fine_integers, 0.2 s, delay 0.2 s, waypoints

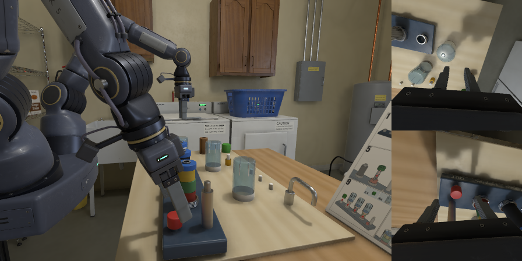R 370 -311 94, 33 6 -94, -18 98 0, 78. L 490 162 196, 0 0 -100, -1 100 0, 32. Base. Camera 315 -646 280, 27 95 -17, 96 -27 0
37019,-31109,9406,-2517,27877,388,7808,48986,16244,19565,-184,31390,18,3200,0,0,0

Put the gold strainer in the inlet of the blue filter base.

38253,-30419,19406,-2531,27864,454,7808,57520,9674,17565,-185,31369,-14,3200,2,13,2
